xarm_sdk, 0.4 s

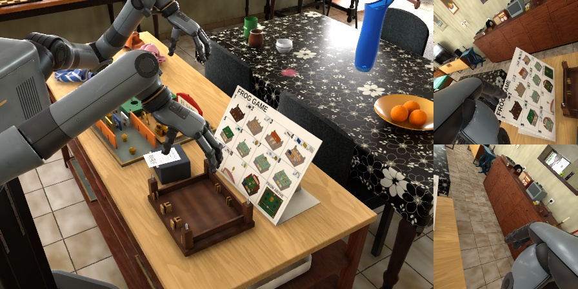R 617 -56 424, 0 0 -100, 100 0 0, 96, tips 17 -13 122, 29 106 124, 6 107 125, -18 107 121. L 417 469 411, 0 0 -100, -100 0 0, 96, tips 17 13 122, 29 -106 123, 6 -107 125, -18 -107 121. Base. Camera 891 -757 983, -24 78 -58, 96 29 -1
right.set_servo_cartesian([616.8, -55.6, 424.0, -180.0, -0.2, 90.0])
right.set_gripper_position(850)
right.move_thumb(16.8, -12.7, 121.9)
right.move_index(29.1, 105.9, 123.5)
right.move_middle(5.6, 107.0, 124.6)
right.move_ring(-18.0, 106.8, 121.1)
left.set_servo_cartesian([417.5, 469.4, 410.6, 179.9, 0.1, -90.0])
left.set_gripper_position(850)
left.move_thumb(16.8, 12.6, 122.0)
left.move_index(29.1, -106.0, 123.5)
left.move_middle(5.6, -106.9, 124.6)
left.move_ring(-18.0, -107.0, 121.0)
base.move(0.0, 0.0, 0.0)

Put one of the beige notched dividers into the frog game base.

right.set_servo_cartesian([616.1, -51.7, 424.8, -180.0, 0.0, 90.0])
left.set_servo_cartesian([415.5, 473.2, 410.0, 180.0, 0.0, -90.0])
base.move(-1.3, -0.1, 10.4)
